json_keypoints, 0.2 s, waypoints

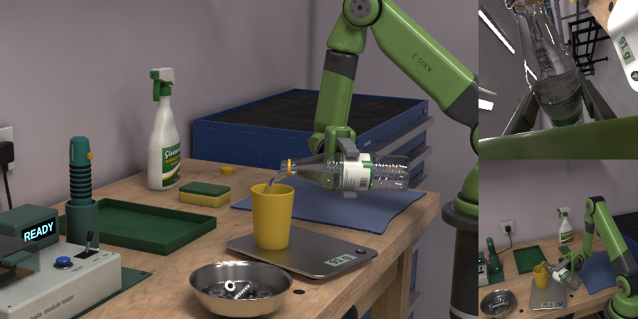R 193 215 1032, -51 86 0, 2 1 -100, 60. Camera -223 1440 1359, 44 -87 -23, -89 -46 2
{"arm": {"points": [254.8, 112.5, 1031.8, 192.3, 215.0, 1071.7, 194.0, 215.9, 991.9]}}

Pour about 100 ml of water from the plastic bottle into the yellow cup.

{"arm": {"points": [253.8, 112.2, 1031.8, 191.5, 214.7, 1066.9, 192.9, 215.6, 996.8]}}
